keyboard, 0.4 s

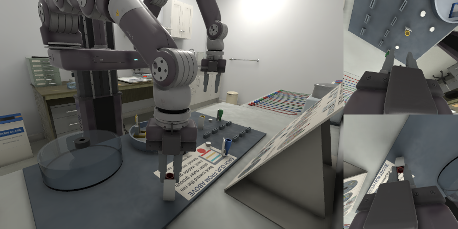R 3 246 297, -1 100 0, -100 -1 0, 18. L 171 133 702, 0 100 0, -95 0 31, 34. Base. Camera 1129, 1 34 94, 100 -3 0

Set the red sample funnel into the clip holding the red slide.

R> a1 r37 w46 q16 x4
